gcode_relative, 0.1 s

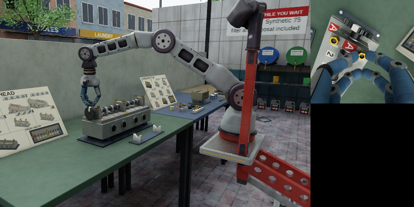R 965 276 199, 3 -6 -100, 85 53 0, 9, tips 18 -12 146, 18 12 147, -18 6 144, -18 -7 144. Base. Camera 57 1088 441, 53 -83 -20, -84 -54 2

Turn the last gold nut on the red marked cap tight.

G91 G1 X-3.9 Y-0.2 Z0.0 A-0.1 B0.1 C-11.5 S0.0
